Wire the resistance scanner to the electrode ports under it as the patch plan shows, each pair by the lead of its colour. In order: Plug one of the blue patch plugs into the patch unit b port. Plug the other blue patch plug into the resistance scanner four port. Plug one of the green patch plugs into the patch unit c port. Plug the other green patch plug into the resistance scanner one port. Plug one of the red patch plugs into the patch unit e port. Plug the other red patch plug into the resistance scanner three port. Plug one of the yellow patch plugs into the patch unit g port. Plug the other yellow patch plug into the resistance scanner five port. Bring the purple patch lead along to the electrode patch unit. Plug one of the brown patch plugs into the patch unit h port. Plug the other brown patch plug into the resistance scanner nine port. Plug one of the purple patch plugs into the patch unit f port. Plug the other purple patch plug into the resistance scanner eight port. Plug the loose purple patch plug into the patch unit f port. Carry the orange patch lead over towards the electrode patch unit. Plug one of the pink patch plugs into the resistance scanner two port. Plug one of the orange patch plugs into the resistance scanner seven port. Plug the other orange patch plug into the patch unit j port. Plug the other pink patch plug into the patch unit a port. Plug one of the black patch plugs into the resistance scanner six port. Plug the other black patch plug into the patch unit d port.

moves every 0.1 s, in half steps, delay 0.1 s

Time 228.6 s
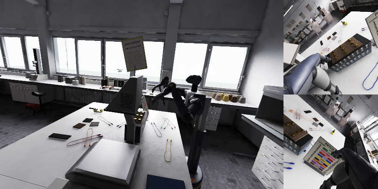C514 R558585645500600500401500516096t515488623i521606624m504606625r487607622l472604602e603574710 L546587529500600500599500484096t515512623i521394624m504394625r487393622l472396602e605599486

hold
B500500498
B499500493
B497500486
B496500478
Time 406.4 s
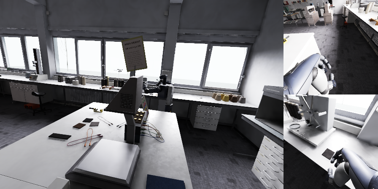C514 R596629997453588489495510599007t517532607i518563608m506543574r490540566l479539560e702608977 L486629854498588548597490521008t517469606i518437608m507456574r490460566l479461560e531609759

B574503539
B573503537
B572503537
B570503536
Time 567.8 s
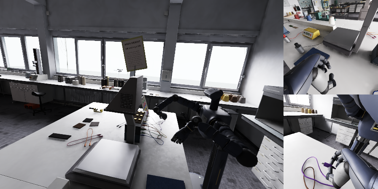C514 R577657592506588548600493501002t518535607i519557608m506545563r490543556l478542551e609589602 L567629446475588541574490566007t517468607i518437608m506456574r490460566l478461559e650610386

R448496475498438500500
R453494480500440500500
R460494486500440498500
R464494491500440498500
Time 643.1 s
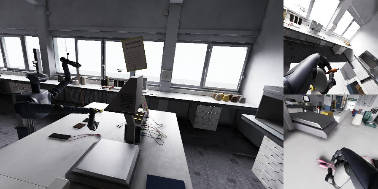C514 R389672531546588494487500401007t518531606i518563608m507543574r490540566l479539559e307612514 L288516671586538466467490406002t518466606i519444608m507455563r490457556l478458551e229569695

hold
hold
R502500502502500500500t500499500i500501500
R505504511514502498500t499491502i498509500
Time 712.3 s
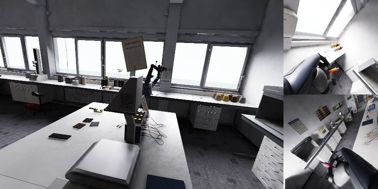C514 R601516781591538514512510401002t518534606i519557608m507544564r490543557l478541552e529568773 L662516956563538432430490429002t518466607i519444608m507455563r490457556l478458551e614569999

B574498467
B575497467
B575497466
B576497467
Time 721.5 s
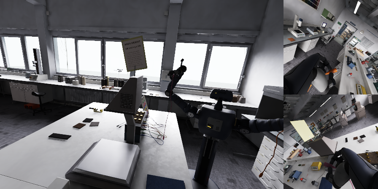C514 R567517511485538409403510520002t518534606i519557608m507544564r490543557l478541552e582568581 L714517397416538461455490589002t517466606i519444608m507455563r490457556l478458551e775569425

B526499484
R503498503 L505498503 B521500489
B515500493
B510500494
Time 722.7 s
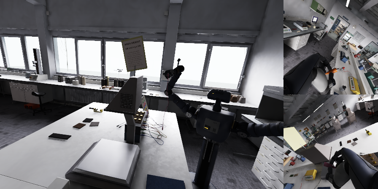C514 R558516522471538412407510535002t518534606i519557608m507544564r490543557l478541552e581568586 L686516387411538475469490595002t517466606i519444608m507455563r490457556l478458551e749570405

B500500441
B500500435
R500500503 L499498502 B499500430
B499500426
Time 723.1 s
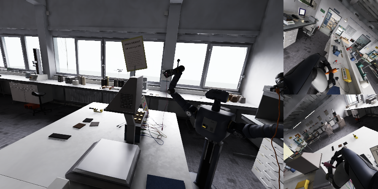C514 R560516546455538419415510552002t518534606i519557608m507544564r490543557l478541552e594568605 L661516391408538491487490599002t517466606i519444608m507455563r490457556l478458551e728569397

L499500502 B500500422
B500500420
B500500419
B500500419
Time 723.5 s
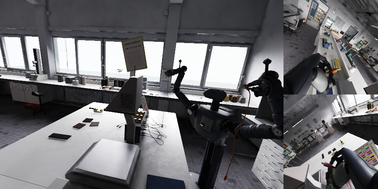C514 R570516577438538432429510570002t518534606i519557608m507544564r490543557l478541552e616568625 L631516402408538513510490599002t517466606i519444608m507455563r490457556l478458551e698569392

R502500501 B500500420
B499500422
B499500425
B499500428
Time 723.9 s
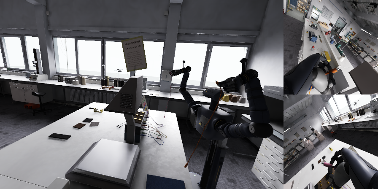C514 R587517605423538449448510585002t518534606i519557608m507544564r490543557l478541552e643568641 L604517420414538535534490594002t517466606i519444608m507455563r490457556l478458551e667569394

B500500434
B500500440
B500500447
B500500455
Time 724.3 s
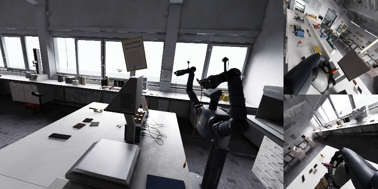C514 R605517624415538465466510593002t518534606i519557608m507544564r490543557l478541552e669568648 L586516439423538551551490585002t517466606i519444608m507455563r490457556l478458551e641569402

R500498498 B500500463
L504500497 B499500472
R499500496 B499500480
R499500496 B500500490
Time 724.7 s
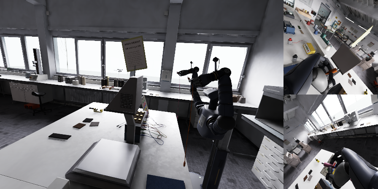C514 R616516632411538474476510596002t518534606i519557608m507544564r490543557l478541552e684568650 L579516451428538559560490579002t517466606i519444608m507455563r490457556l478458551e628569409

L501500496
hold
hold
hold
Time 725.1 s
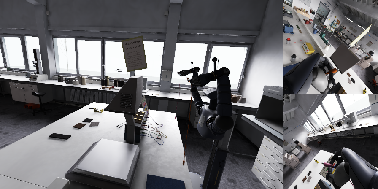C514 R617516633411538475477510597002t518534606i519557608m507544564r490543557l478541552e686568650 L578517451429538560561490579002t517466606i519444608m507455563r490457556l478458551e626570410

Lt502496498i501505497
hold
hold
hold
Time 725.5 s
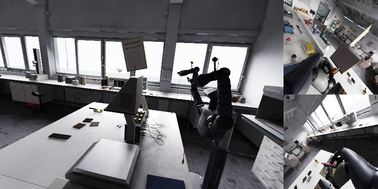C514 R617516633411538475477510597002t518534606i519557608m507544564r490543557l478541552e686568650 L578516451429538560561490579002t518466606i519444608m507455563r490457556l478458551e626570410

hold
hold
hold
hold
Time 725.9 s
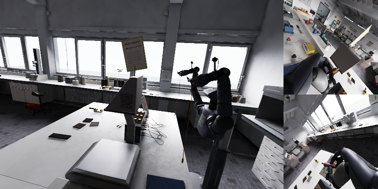C514 R617516633411538475477510597002t518534606i519557608m507544564r490543557l478541552e686568650 L578516451429538559561490579002t519466606i519444608m507455563r490457556l478458551e626570410

hold
hold
hold
hold
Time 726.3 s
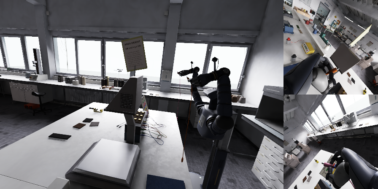C514 R617516633411538475477510597002t518534606i519557608m507544564r490543557l478541552e686568650 L578517451429538559561490579002t519466606i519444608m507455563r490457556l478458551e626570410

hold
hold
hold
hold
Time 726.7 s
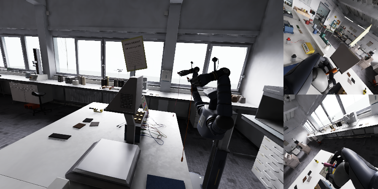C514 R617516633411538475477510597002t518534606i519557608m507544564r490543557l478541552e686568650 L578516451429538559561490579002t519466606i519444608m507455563r490457556l478458551e626570410

hold
hold
hold
Lt500496498
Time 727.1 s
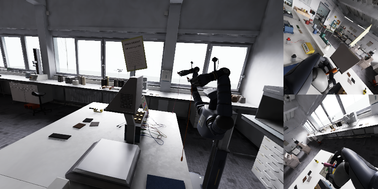C514 R617516633411538475477510597002t518534606i519557608m507544564r490543557l478541552e686568650 L578516451429538559561490579002t519466606i519444608m507455563r490457556l478458551e626570410

hold
hold
hold
hold
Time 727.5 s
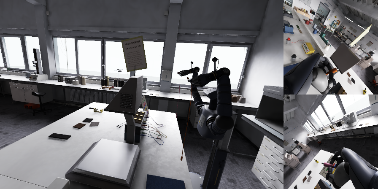C514 R617516633411538475477510597002t518534606i519557608m507544564r490543557l478541552e686568650 L578516451429538559561490579002t518466606i519444608m507455563r490457556l478458551e626570410

hold
hold
hold
hold
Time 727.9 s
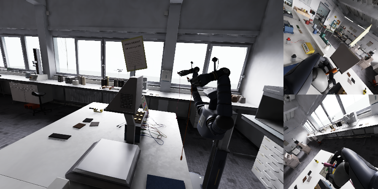C514 R617516633411538475477510597002t518534606i519557608m507544564r490543557l478541552e686568650 L578516451429538559561490579002t518466606i519444608m507455563r490457556l478458551e626570410

hold
hold
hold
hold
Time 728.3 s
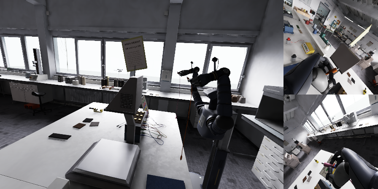C514 R617516633411538475477510597002t518534606i519557608m507544564r490543557l478541552e686568650 L578516451429538559561490579002t518466606i519444608m507455563r490457556l478458551e626570410

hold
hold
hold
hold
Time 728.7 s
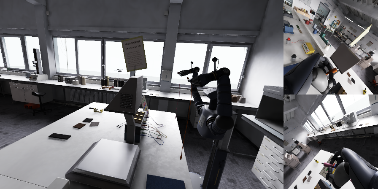C514 R617516633411538475477510597002t518534606i519557608m507544564r490543557l478541552e686568650 L578516451429538559561490579002t518466606i519444608m507455563r490457556l478458551e626570410

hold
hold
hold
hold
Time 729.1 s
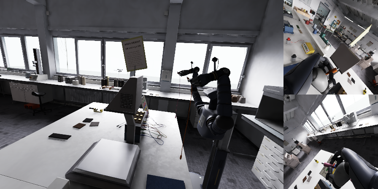C514 R617516633411538475477510597002t518534606i519557608m507544564r490543557l478541552e686568650 L578516451429538559561490579002t518466606i519444608m507455563r490457556l478458551e626570410

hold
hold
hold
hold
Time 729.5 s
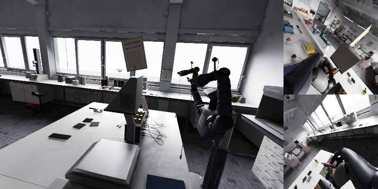C514 R617516633411538475477510597002t518534606i519557608m507544564r490543557l478541552e686568650 L578516451429538559561490579002t518466606i519444608m507455563r490457556l478458551e626570410

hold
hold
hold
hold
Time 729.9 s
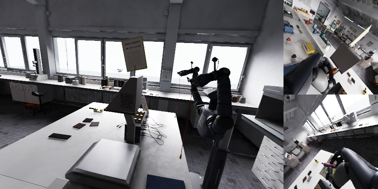C514 R617516633411538475477510597002t518534606i519557608m507544564r490543557l478541552e686568650 L578516451429538559561490579002t518466606i519444608m507455563r490457556l478458551e626570410

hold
Lt499496499
hold
hold
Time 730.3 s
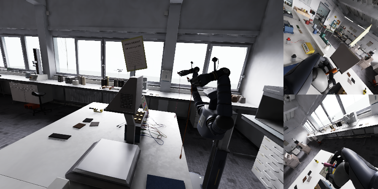C514 R617516633411538475477510597002t518534606i519557608m507544564r490543557l478541552e686568650 L578516451429538559561490579002t518466606i519444608m507455563r490457556l478458551e626570410

hold
hold
hold
hold
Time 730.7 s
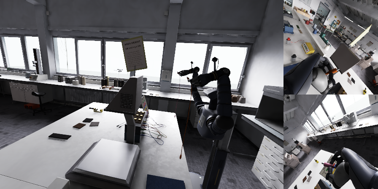C514 R617516633411538475477510597002t518534606i519557608m507544564r490543557l478541552e686568650 L578516451429538559561490579002t517466607i519444608m507455563r490457556l478458551e626570410

hold
hold
hold
hold
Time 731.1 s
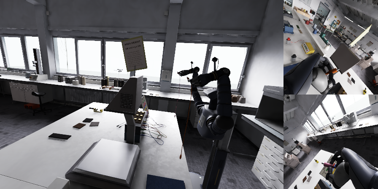C514 R617516633411538475477510597002t518534606i519557608m507544564r490543557l478541552e686568650 L578516451429538559561490579002t517466607i519444608m507455563r490457556l478458551e626570410

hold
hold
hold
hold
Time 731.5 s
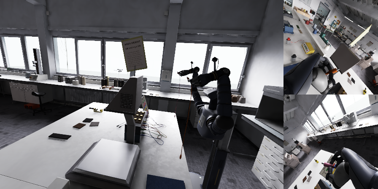C514 R617516633411538475477510597002t518534606i519557608m507544564r490543557l478541552e686568650 L578516451429538559561490579002t517466607i519444608m507455563r490457556l478458551e626570410

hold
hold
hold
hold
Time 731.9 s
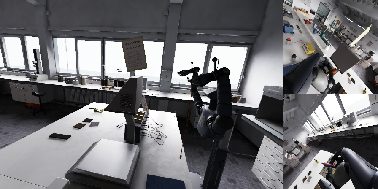C514 R617516633411538475477510597002t518534606i519557608m507544564r490543557l478541552e686568650 L578516451429538559561490579002t517466607i519444608m507455563r490457556l478458551e626570410

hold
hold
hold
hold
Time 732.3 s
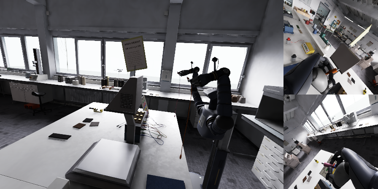C514 R617516633411538475477510597002t518534606i519557608m507544564r490543557l478541552e686568650 L578516451429538559561490579002t517466607i519444608m507455563r490457556l478458551e626570410

Lt502496498
hold
hold
hold
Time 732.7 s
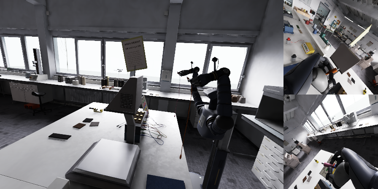C514 R617516633411538475477510597002t518534606i519557608m507544564r490543557l478541552e686568650 L578516451429538559561490579002t518466607i519444608m507455563r490457556l478458551e626570410

hold
L491504498500502500500
L481510498498504500500
L471518496496508501500
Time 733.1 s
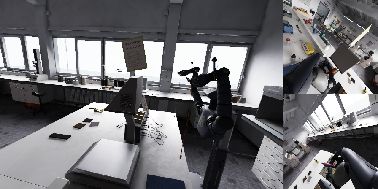C514 R617516633411538475477510597002t518534606i519557608m507544564r490543557l478541552e686568650 L577517451430538560562490578002t518466607i519444608m507455563r490457556l478458551e626570410

L462522494496512501500
L457524491496512501500
L458522493496512501500
L460522494496512501500
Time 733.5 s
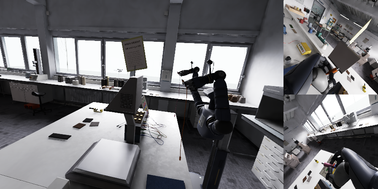C514 R617516633411538475477510597002t518534606i519557608m507544564r490543557l478541552e686568650 L569522450434540564568493573002t518466607i519444608m507455563r490457556l478458551e624575407

L460522494496512501500
L459522492494512501500
L459522492494512501500
L459524492496512501500
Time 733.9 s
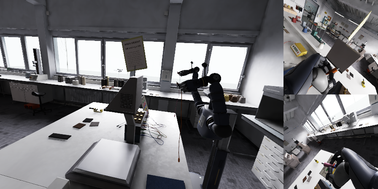C514 R617516633411538475477510597002t518534606i519557608m507544564r490543557l478541552e686568650 L560527449441542569574496567002t518466607i519444608m507455563r490457556l478458551e623580405

L459524492496512499500
L460522494496512499500
L458522495496512501500
L458522495496512501500
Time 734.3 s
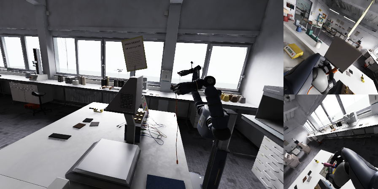C514 R617516633411538475477510597002t518534606i519557608m507544564r490543557l478541552e686568650 L551532448447544573580498560002t518466607i519444608m507455563r490457556l478458551e621584405

L460522494496510501500
L471520496496508501500
L483518496
L493512497
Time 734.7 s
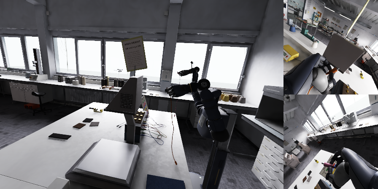C514 R617516633411538475477510597002t518534606i519557608m507544564r490543557l478541552e686568650 L543537447453546575584500554002t518466607i519444608m507455563r490457556l478458551e620587405

L500508500500500500500
L500506500
L500506500
L500506500
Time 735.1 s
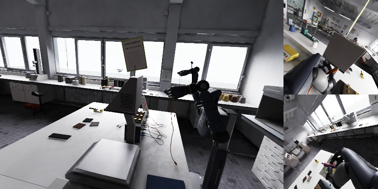C514 R617516633411538475477510597002t518534606i519557608m507544564r490543557l478541552e686568650 L543539447453546575584500554002t518466607i519444608m507455563r490457556l478458551e620588404

L500506500
Lt500496498
L502502500
hold
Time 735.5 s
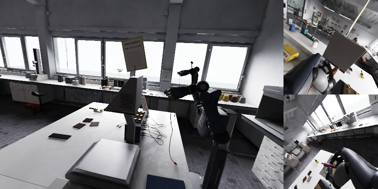C514 R617516633411538475477510597002t518534606i519557608m507544564r490543557l478541552e686568650 L543540447453546575584500554002t518466607i519444608m507455563r490457556l478458551e620589403

hold
L500500500
hold
hold
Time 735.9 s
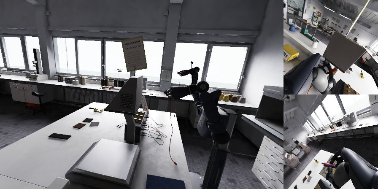C514 R617516633411538475477510597002t518534606i519557608m507544564r490543557l478541552e686568650 L543540447453546575584500554002t518466606i519444608m507455563r490457556l478458551e620589403

hold
hold
L504516518497498497500
L508536539496494491500
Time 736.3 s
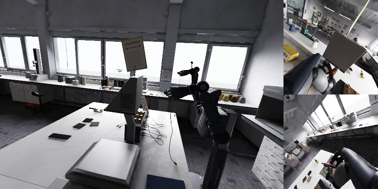C514 R617516633411538475477510597002t518534606i519557608m507544564r490543557l478541552e686568650 L543540447452546575584500554002t518466606i519444608m507455563r490457556l478458551e620589403

L514556563495488485500
L517570580492486481500e495496505
L519578588489486480500t500495498
L521578588489486480500t500494498i501506497
